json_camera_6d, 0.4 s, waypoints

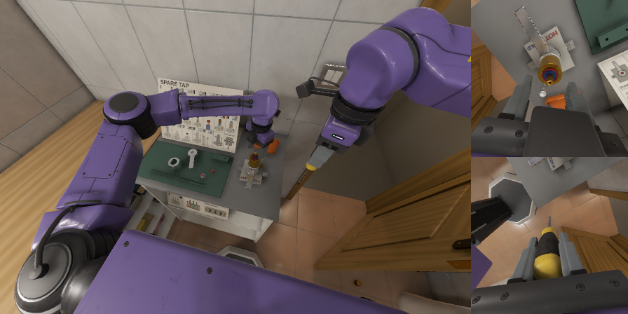R 194 -3 367, 0 58 81, 55 -68 49, 30. L 82 -27 613, 0 58 81, -59 -66 47, 52. Base. Head 14 54. Camera 655, 0 -58 -81
{"right": {"position": [0.194, -0.003, 0.367], "rotation": [-0.833, -0.448, 0.324, 0.553, -0.678, 0.485], "gripper": 0.030}, "left": {"position": [0.082, -0.027, 0.613], "rotation": [-0.808, 0.480, -0.343, -0.590, -0.657, 0.469], "gripper": 0.052}, "base": [0.000, 0.000, 0.000], "head": [0.248, 0.951]}

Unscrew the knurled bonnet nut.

{"right": {"position": [0.194, -0.003, 0.367], "rotation": [-0.833, -0.448, 0.324, 0.553, -0.677, 0.485], "gripper": 0.020}, "left": {"position": [0.082, 0.005, 0.660], "rotation": [-0.806, 0.482, -0.344, -0.592, -0.656, 0.467], "gripper": 0.052}, "base": [0.000, 0.000, 0.000], "head": [0.246, 0.950]}
